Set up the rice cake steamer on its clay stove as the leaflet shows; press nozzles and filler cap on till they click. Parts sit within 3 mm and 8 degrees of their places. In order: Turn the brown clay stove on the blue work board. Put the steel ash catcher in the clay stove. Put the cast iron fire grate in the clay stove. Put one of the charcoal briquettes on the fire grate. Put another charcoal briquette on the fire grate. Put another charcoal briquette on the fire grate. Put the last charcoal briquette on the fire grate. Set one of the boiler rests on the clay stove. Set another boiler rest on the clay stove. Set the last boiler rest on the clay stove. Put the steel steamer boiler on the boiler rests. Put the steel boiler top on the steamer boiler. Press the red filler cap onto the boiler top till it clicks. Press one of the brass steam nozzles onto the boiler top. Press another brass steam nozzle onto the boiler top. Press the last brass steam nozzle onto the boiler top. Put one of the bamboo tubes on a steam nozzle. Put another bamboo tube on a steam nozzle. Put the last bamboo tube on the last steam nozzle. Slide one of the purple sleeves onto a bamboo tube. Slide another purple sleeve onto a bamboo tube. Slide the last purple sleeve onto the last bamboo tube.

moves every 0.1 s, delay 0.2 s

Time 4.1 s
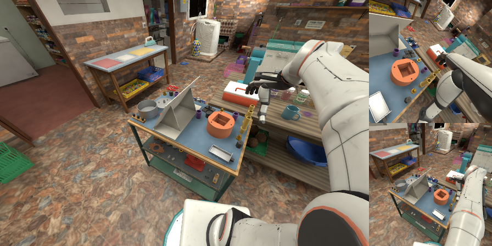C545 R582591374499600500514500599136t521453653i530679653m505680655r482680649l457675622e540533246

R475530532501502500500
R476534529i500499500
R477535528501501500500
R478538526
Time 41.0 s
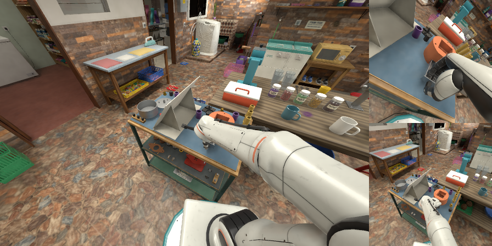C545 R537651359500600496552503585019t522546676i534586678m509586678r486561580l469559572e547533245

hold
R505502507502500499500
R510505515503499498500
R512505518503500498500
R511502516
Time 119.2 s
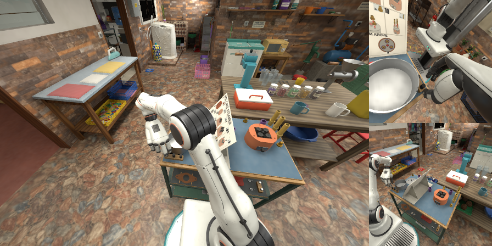C545 R472657355504600495542494409038t521537676i534596678m509596677r486557594l470555585e507559307

R502513497500500502500t500504500i500495500m500496500
R503523495500501503500i500495500
R503526495t500503500i500495500m500496500
R502521497500500502500t500503500i500495500m500496500
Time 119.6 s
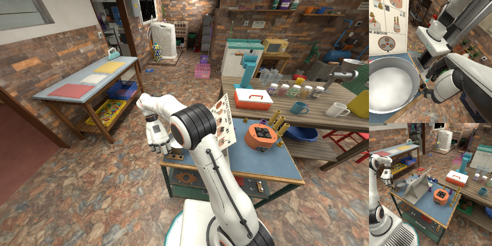C545 R473661355502600495542495409031t522540676i534592678m509593677r486557594l470555585e508560308

R501511498t500503500i500495500m500496500
Rt500503500i500495500m500496500
Rt500503500i500495500m500496500
Rt500503500i500495500m500496500
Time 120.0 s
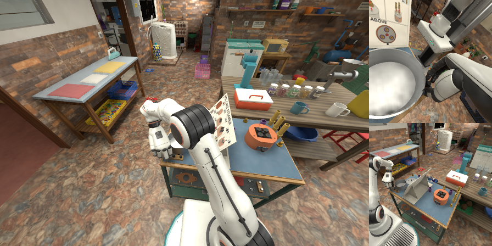C545 R473669354501600495541495409022t522543676i534586678m509588677r486557594l470555585e507561309

Rt500504501i500494500m500496501
Rt499504500i500499499m500496500
Rt499505500m500495500
Rt500500499i500501500m500495500
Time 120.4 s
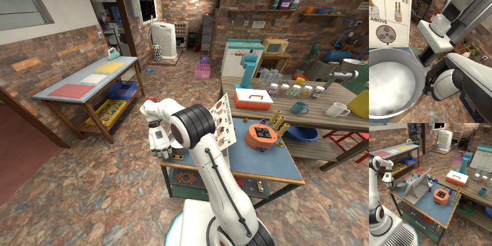C545 R473669354500600495541495409012t522548677i534580678m509582678r486557594l470555585e507561309

Rt500499500i500501500m500495500
Rt501505499i499498500m500499499r500500499l501500499
Rt501511498i499496499m500498498r500500496l501501496
hold
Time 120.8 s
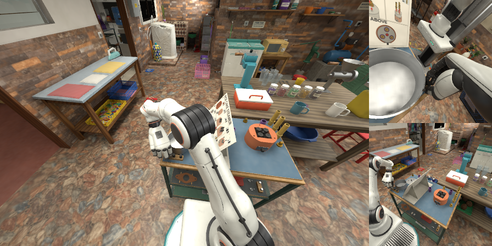C545 R473669354500600495541495409010t521548677i534581678m509578678r486557594l470555585e507561309

Rt501509497i499495498m500496498r500500496l501501496
Rt501509497r500500496l501501496
Rt500510497i499493498m500495498r500500496
Rr500501496l500501497
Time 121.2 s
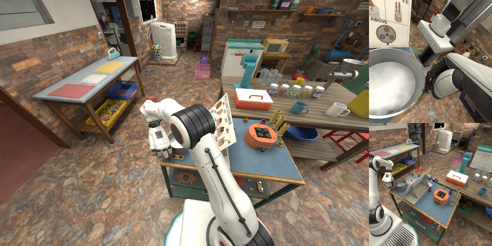C545 R473669354500600495541495409008t522551676i534581678m509578677r486557588l470557579e507561309

R502499499r500501496l500501497
hold
Rr499501496l500501497
hold
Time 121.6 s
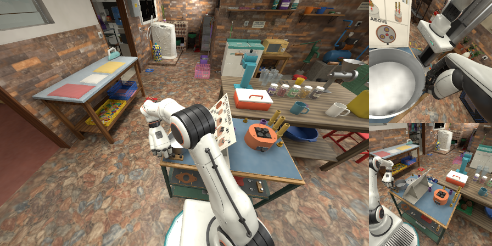C545 R473669354500600495541495409007t521551676i534581678m509578677r486558584l470558576e507561309

hold
R503488499t501512497r500502498l500501499
R508476499501500500500
R520467497502500500500r500502499l500500499
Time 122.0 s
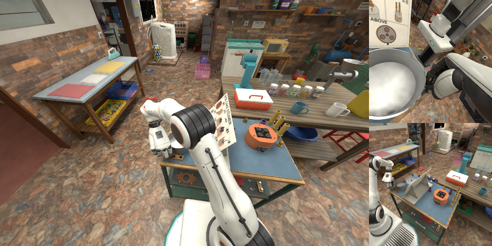C545 R473668354500600495542495409007t521551676i534581678m509578677r486559581l469559573e508560308

R532465496503500500500i498493497
R538462498504500500500t502513496i498492497m499495498
R539462501503500499500t502515495m499494497
R540463503503500498500
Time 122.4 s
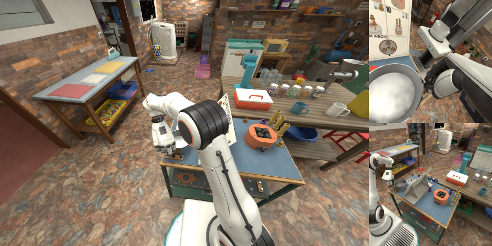C545 R483654354499600499541500409007t521551677i534581678m509578678r486561579l468559572e517549300

R542464505503500498500
R542465506503500498500i498491497m500495498
R541465508502501498500
R542466509502501498500
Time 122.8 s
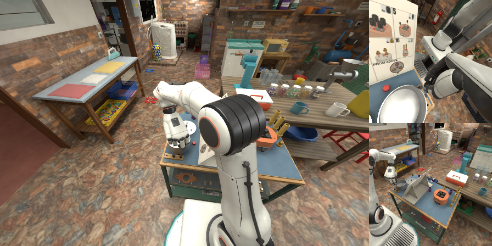C545 R503637356499600506542505409006t521552676i534581678m509578677r486561579l468559572e527542291

R542467509502501498500
R543466508503501498500
R543467509503501498500
R543468509502501498500
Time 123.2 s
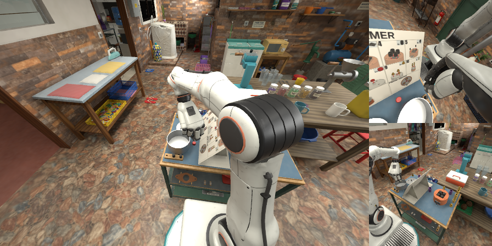C545 R519624360500600509541508409006t521552676i534581678m509578677r486561579l468559572e535538285

R544469509502501497500
R545470509502501497500
R546472508502501498500
R547475508502501498500
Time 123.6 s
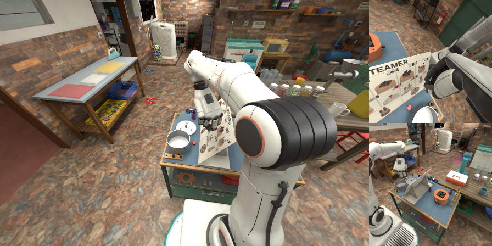C545 R537610364501599513540511409006t521552676i534581678m509578677r486561579l468559572e539537283

R549478508502502498500
R551486509501502498500
R553496509499502498500
R552508509498502498500
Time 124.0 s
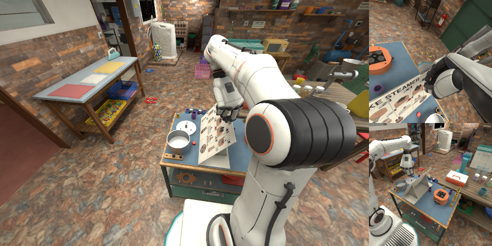C545 R558599368502599516538514408006t521552676i534581678m509578677r486561579l468559572e544537284

R549518509498503499500
R547526509497503499500
R544530508496503499500
R541535508496503499500
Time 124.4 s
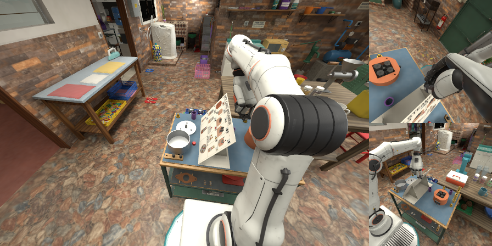C545 R580604372503599512534510407006t521552676i534581678m509578677r486561579l468559572e549540292

R537538507496503500500
R535541507495502500500
R535542508495502500500
R533542508496503500500
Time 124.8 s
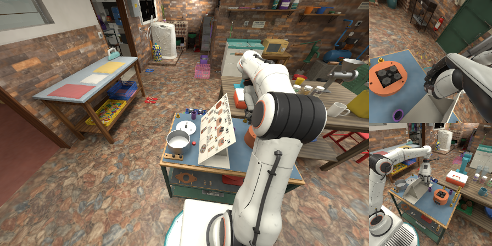C545 R597620375502600504530503405006t521552676i534581678m509578677r486561579l468559572e557548304

R531540507496503500500
R523531505497502500500
R517522503
R508511502500500500500
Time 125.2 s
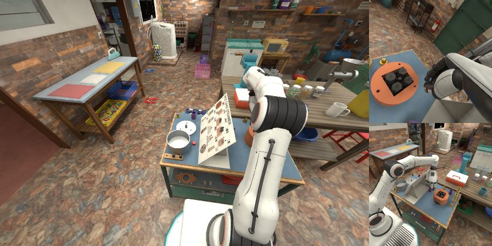C545 R611638377501600496526496403006t521552676i534581678m509578677r486561579l468559572e564559315

Ri498490497m500496499
Rt501511497i498491497m500497499
R500499499501500499500t501509497i498492497m500498499
hold
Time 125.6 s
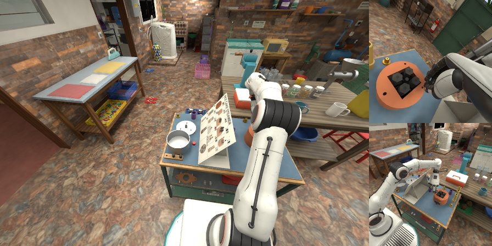C545 R614642378501600495525495403006t521552676i534581678m509578678r486561579l468559572e566561317

hold
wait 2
R499499499
hold
R499499499
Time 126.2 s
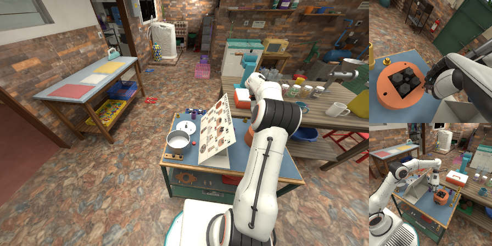C545 R614642378501600495525495403007t521551676i534581678m509578678r486561579l468559572e566560316

hold
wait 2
R500501500
R500503500
R500504500
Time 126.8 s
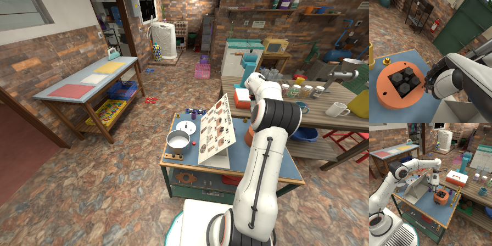C545 R614643379501600495525495403007t521551676i534581678m509578678r486561579l468559572e565561317

R500504500501500501500
R500505500
R500504499
R500504499
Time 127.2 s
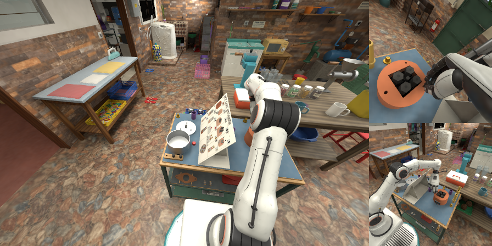C545 R614645379500600496525496403007t521551676i534581678m509578678r486561579l468559572e566561317

R500504499
R499505499
R499505499
R500505499
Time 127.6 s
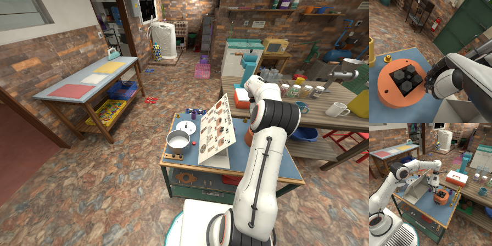C545 R614647379500600496525496403007t521551676i534581678m509578678r486561579l468559572e566562317

R500505499
R500504499
R500502499
R500499499t502512497i498492497
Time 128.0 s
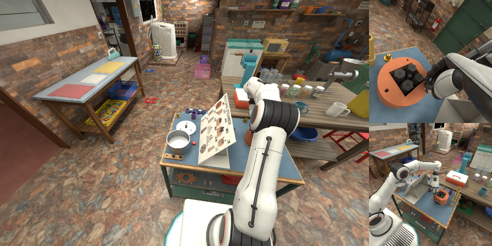C545 R614650379500600496525496403007t521551676i534580678m509578677r486561579l468559572e566562318

hold
hold
hold
hold
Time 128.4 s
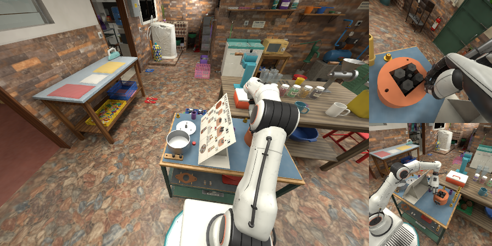C545 R614649379500600496525496403007t521551676i534581678m509578677r486561579l468559572e566562318

hold
R500500499t501506499i499496499m500499500
Rt500499500i500499500m500499500
Ri500501500m500501500
R500501499t500499500i500502500m500502500
Rt500498500i500502500m500503500
Rt500497500i500503500m500503500
Rt500492500i500508500m500510500r500500504l501498504
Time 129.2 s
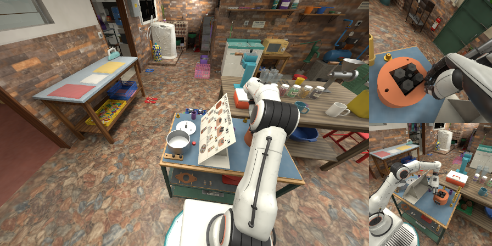C545 R614650379500600496525496403012t521549677i534583678m509580678r486561579l468559572e566562318

R499496499t500488500i500513500m500515500r500499506
R499486499t501491500i500510500r500495507l501497508
R498474499500499500500r500498507l500499505
R490463496501495500500r500501505l500500504
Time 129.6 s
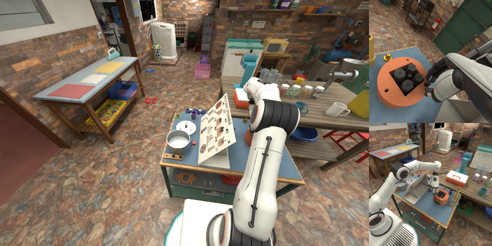C545 R614648379500600496525496403036t521538677i534595678m509594678r486559586l469557577e566561317

R480456492502490500500r500501505l501500502
R473453489502488500500l501500502
R470453489502487500500l501500502
R467455490502486500500r500499501l500500502
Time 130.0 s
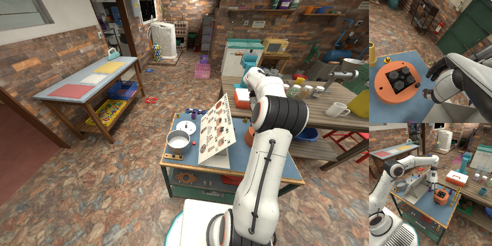C545 R606630377501600499537499407038t522536677i534596678m509596678r486558592l470556582e559551308

R465457490501486500500r500499501
R461461490501486499500l500499501
R456467489500485499500l501499501
R453473489500485499500
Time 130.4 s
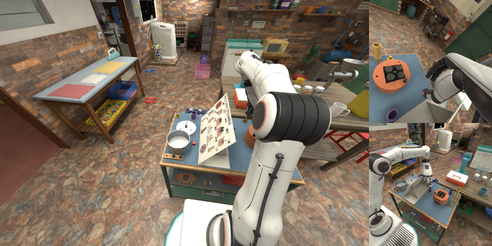C545 R591611373501600503556502417038t522536677i534596678m509596678r486557594l469556584e550541293

R450478490500484499500
R448487489499483499500
R446496489499483498500
R446507489499483498500
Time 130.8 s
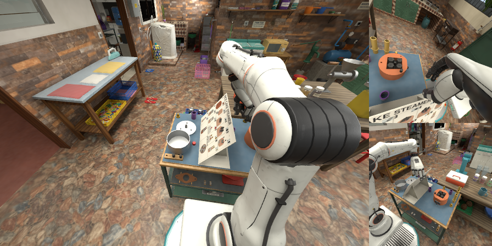C545 R567602368504600504577500436038t522536677i534596678m509596678r486557594l470555585e543536281

R449515488499483499500
R452522488500483499500
R452526488501483499500
R455530487501483500500
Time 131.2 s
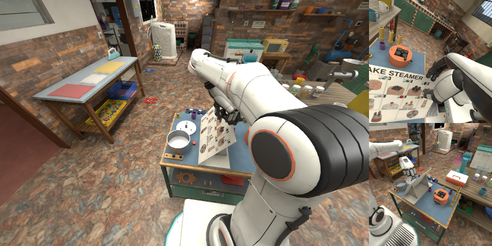C545 R547608364507600505589496455038t522536677i534596678m509596678r486557594l470555585e539534272

R459533487501484500500
R461535487502485501500
R461537487502484501500
R462538487501484502500
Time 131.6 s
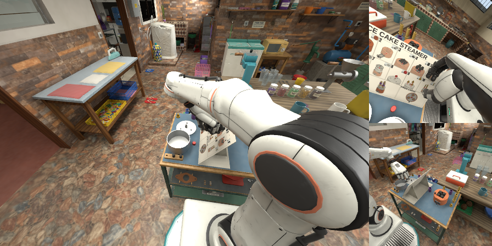C545 R528622359508599508597494479038t522536677i534596678m509596678r486557594l470555585e538533268

R462539488501485502500
R463539488502485502500
R464539488502485502500
R466538489501485502500
